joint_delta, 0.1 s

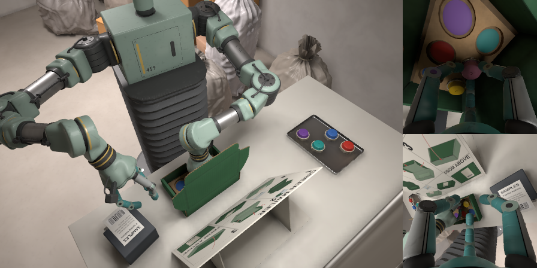R joints 101 54 -87 101 -108 86 -20, 562 -232 250, 33 33 -88, -64 -60 -47, 42, tips 0 -29 147, 25 15 147, -25 14 147. L joints 79 8 -90 91 -143 108 123, 494 -32 37, 13 3 -99, 28 96 6, 33, tips 0 27 146, 19 -11 145, -22 -11 146. Torso joints 353. Base. Camera 960 -227 937, -58 24 -78, 44 89 -5

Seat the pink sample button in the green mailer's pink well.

Rt500501500i500500500m500500500 L499500499500499499501504t500502500i503498501m498499500 B500500500
